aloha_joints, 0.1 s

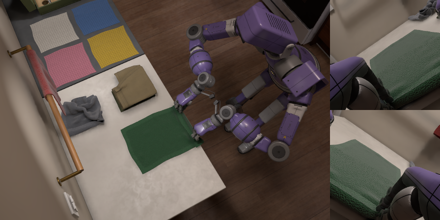R joints 84 40 -76 119 12 -79 78, 537 -76 834, 25 4 -97, 97 0 25, 0, tips 16 39 126, 22 53 126, 4 50 127, -12 47 121. L joints 82 40 -74 120 11 -79 77, 537 82 834, 25 -3 -97, -97 0 -25, 1, tips 15 -35 125, 21 -50 126, 4 -52 126, -12 -47 122. Torso joints 375. Base. Camera 960 571 2415, -20 -39 -90, -89 46 0
[1.438, 0.705, -1.298, 2.088, 0.189, -1.378, 1.350, 0.01, 0.015, -0.035, 0.125, 0.021, -0.050, 0.126, 0.004, -0.052, 0.126, -0.012, -0.047, 0.122, 1.467, 0.691, -1.327, 2.077, 0.203, -1.382, 1.367, 0.00, 0.016, 0.039, 0.126, 0.022, 0.053, 0.126, 0.004, 0.050, 0.127, -0.012, 0.047, 0.121, 0.375, 0.000, 0.000, 0.000]

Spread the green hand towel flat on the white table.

[1.495, 0.680, -1.262, 2.023, 0.390, -1.399, 1.276, 0.00, 0.017, -0.056, 0.118, 0.020, -0.038, 0.121, 0.004, -0.045, 0.123, -0.013, -0.048, 0.122, 1.520, 0.665, -1.295, 2.017, 0.385, -1.403, 1.298, 0.00, 0.017, 0.062, 0.118, 0.020, 0.038, 0.121, 0.005, 0.041, 0.123, -0.012, 0.047, 0.121, 0.375, 0.000, 0.000, 0.000]
